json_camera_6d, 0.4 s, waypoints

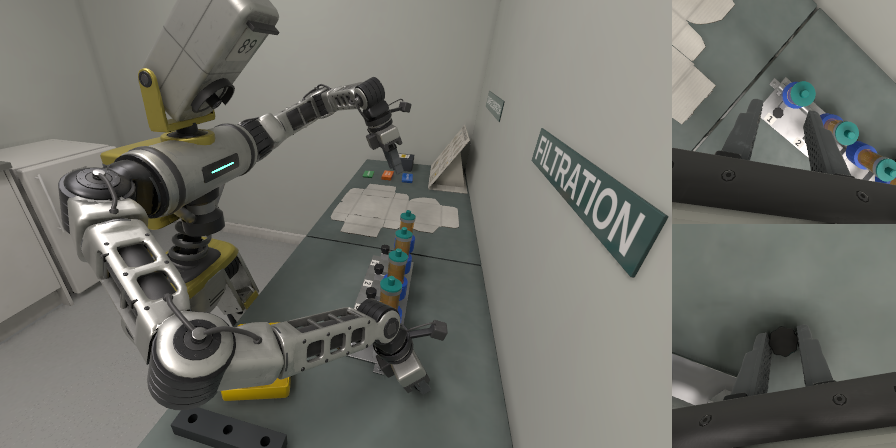R 169 313 636, 48 72 50, 22 46 -86, 26. L 166 -161 882, 40 77 50, 21 46 -87, 41. Base. Camera 594, 1 -89 -46
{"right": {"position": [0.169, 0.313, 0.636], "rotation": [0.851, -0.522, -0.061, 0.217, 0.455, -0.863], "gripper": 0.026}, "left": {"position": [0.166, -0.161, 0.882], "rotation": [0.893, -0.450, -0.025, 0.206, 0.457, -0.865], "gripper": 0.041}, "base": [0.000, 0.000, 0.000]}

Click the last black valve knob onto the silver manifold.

{"right": {"position": [0.168, 0.259, 0.610], "rotation": [0.851, -0.521, -0.062, 0.216, 0.455, -0.864], "gripper": 0.012}, "left": {"position": [0.166, -0.161, 0.882], "rotation": [0.893, -0.450, -0.025, 0.206, 0.457, -0.865], "gripper": 0.041}, "base": [0.000, 0.000, 0.000]}
